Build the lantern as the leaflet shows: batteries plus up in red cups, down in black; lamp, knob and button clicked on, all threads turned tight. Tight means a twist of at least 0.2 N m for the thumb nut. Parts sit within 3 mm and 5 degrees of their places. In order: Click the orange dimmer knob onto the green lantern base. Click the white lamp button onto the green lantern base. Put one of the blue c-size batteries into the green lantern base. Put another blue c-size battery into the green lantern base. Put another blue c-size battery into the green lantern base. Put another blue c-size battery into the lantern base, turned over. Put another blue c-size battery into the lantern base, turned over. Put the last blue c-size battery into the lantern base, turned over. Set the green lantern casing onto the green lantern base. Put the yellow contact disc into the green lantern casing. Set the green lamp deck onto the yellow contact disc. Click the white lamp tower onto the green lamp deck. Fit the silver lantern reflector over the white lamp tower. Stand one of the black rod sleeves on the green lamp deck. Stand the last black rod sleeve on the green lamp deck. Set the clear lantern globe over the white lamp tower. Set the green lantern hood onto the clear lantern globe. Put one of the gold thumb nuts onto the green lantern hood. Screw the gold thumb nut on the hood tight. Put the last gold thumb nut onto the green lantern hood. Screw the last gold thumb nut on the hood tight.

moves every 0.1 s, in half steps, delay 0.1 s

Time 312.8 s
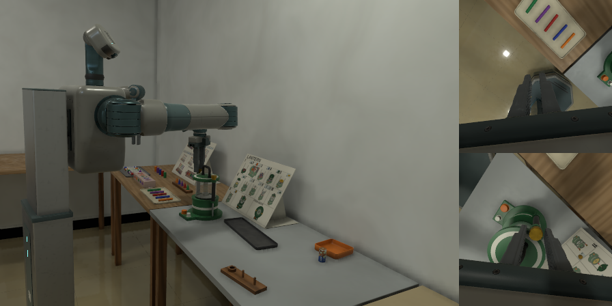C509 R467593690500600500539500592035e496518610 L382567719500600500598500481016e299513728

R500498496500356500500
R500498496500356500500
R500498496500354500500
R498498498500354500500
R498498498500354500500
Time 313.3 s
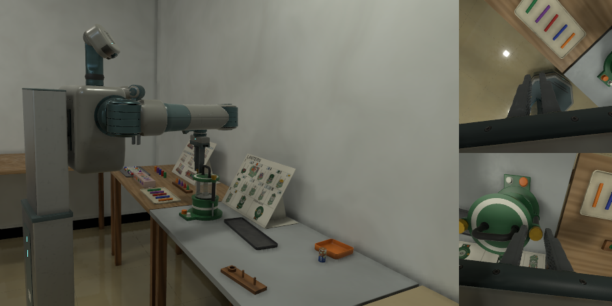C509 R467593690500600500441500581035e497519610 L382567719500600500598500481016e299513728

R498498498500356500500
R500498496500356500500
R500498496500364500465
R500498496500404500500
R498498498500456500500
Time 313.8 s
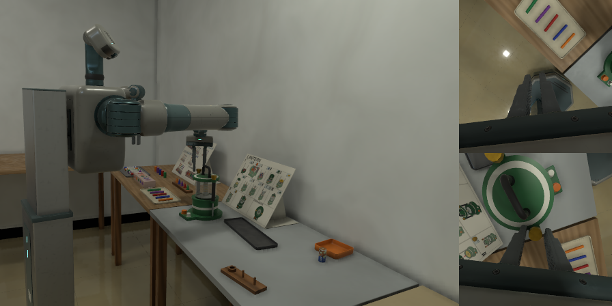C509 R467593690500600500400500493035e497519609 L382567719500600500598500481016e299513728

R498498498500530500500
R498498498500588500500
R500498496500626500500
R500498496500640500500
R500498496500642500500
